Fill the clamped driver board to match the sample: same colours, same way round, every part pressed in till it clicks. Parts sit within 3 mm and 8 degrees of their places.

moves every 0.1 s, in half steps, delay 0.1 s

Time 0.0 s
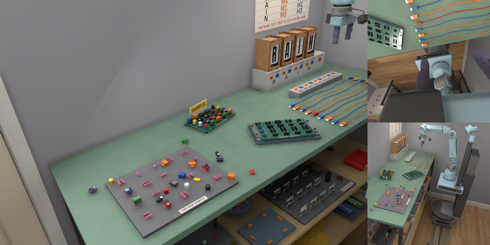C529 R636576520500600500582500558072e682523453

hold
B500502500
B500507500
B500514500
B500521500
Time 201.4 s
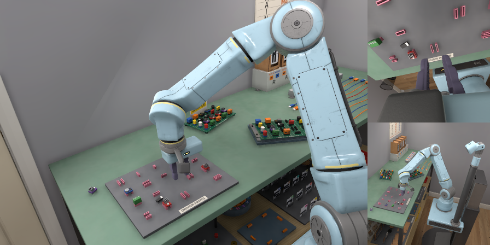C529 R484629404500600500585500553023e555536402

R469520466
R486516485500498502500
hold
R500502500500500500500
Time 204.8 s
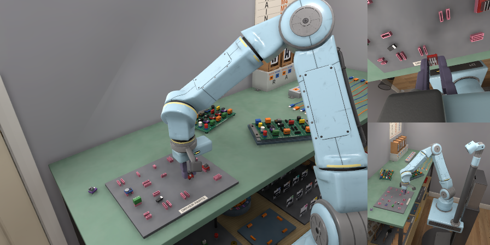C529 R495630411499600500586501550015e563534402

R591500575500514498500e558496494
R591500575500514500500e558498496
R589500574500516500500e553500497
R589502574500516498500e549504500
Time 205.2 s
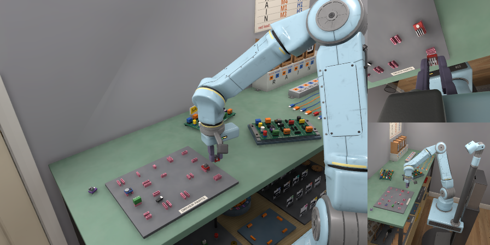C529 R515630428499600500591501540015e577533400

R591500575500516498500e548508502
R592500575500516500500
R591500575500516500500
R589500574500514498500
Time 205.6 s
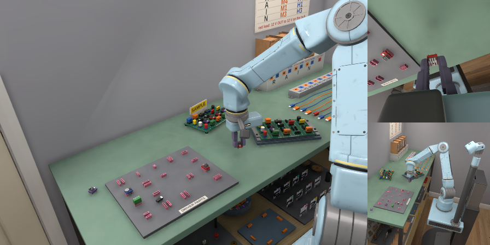C529 R535630444499600499596501529015e588535401

R591500575500514498500e544520518
R591500575500516500500e545524520
R591502575500516500500e541526521
R589504574502514498500e536528525
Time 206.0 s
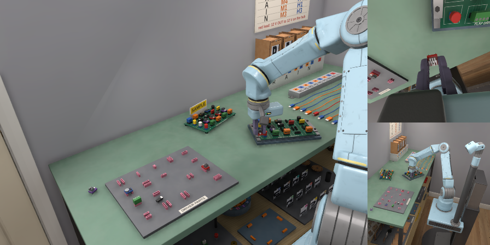C529 R554630461500600499598500518015e598539405

R587506572502514498500
R582514567500512500500
R567520556500506500500
R544524538
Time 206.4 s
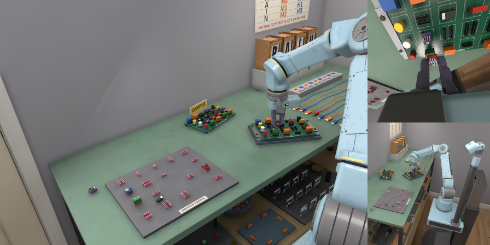C529 R571631475500600499600500508015e605545410

R518522515
R503514505
R500506500500502500500
hold
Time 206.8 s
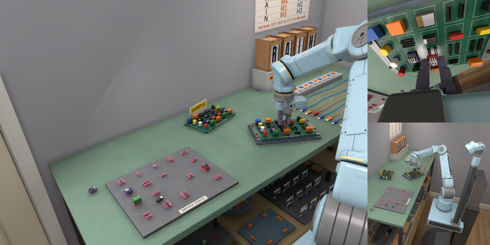C529 R579636482500600500600500507015e608550414

hold
R500506500
R500512500500502502500
R500514500
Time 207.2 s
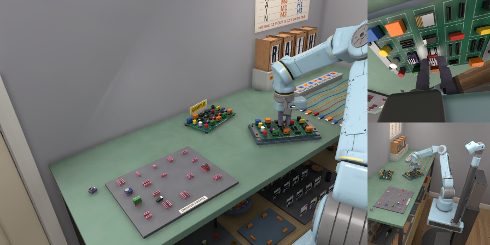C529 R579637482500600500600500506015e608550414

R500512498e510508504
R500512498
R500512500
R500514500
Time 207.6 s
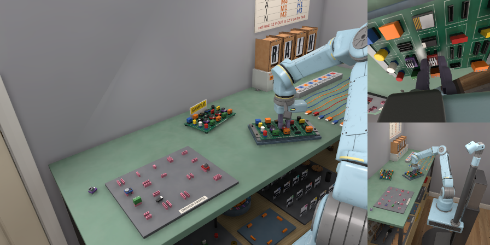C529 R579639482499600500600501505015e609551415

R500518500
hold
hold
R498508500
R498500500
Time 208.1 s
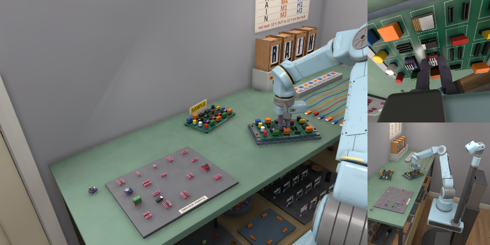C529 R579640482499600500600501505015e609551416

R498498500
hold
hold
R498498500500500500510
R498498500500500500505
